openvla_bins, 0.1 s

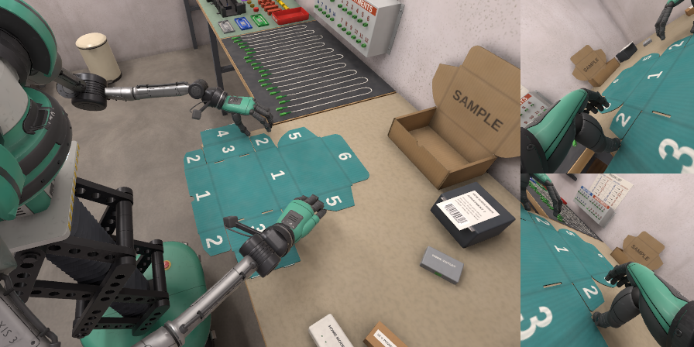R 102 116 763, 31 29 90, 52 -85 10, 67, tips 16 7 124, 21 89 126, 4 89 125, -12 90 122, -27 92 108. L -10 -141 985, 48 63 61, -84 15 51, 66, tips 14 -8 125, 21 -89 126, 4 -89 125, -12 -90 122, -28 -92 108. Base. Camera 693, -4 -65 -76

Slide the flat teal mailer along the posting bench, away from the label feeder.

122 132 125 128 128 128 203 128 128 128 128 128 128 128 128 128 128 128 128 128 128 128 120 131 126 128 128 128 213 129 129 128 128 128 128 128 128 128 128 128 128 128 128 128 128 128 128
